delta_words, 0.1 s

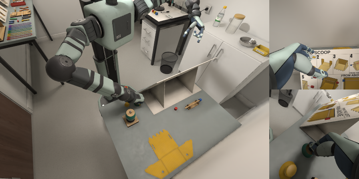R 30 683 427, -4 100 7, 93 1 38, 0, tips 26 50 96, 14 42 105, 4 34 93, -8 33 56. L 324 357 647, -45 70 -55, -77 0 64, 48, tips 12 2 105, 12 -81 105, 5 -36 62, -9 -33 55. Base. Camera 701, 1 79 62, 100 -2 0

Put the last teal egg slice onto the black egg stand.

R left 1 down 5 near 1 tipaway 0t499504497i501498499m500499500r500500500 L right 0 open 1t500500500i500500500m500500500r500500499 B500500500
